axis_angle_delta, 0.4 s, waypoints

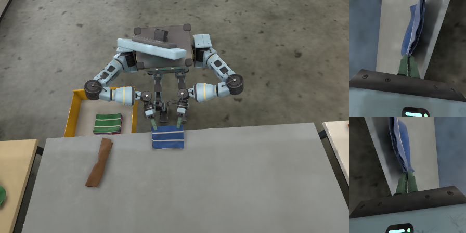R 536 -88 868, 83 22 -52, 53 0 85, 4. L 534 60 868, 82 -24 -51, -53 1 -85, 4. Base. Camera 1032 73 2000, -45 -3 -89, 4 100 -5

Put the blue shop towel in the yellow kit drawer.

right position: 5.0 0.1 11.9; rotation: 0.07 1.00 0.00 27.0; gripper: 0.4
left position: 5.0 0.0 11.5; rotation: -0.01 1.00 0.01 27.3; gripper: 0.2
base: 0.0 0.0 0.0
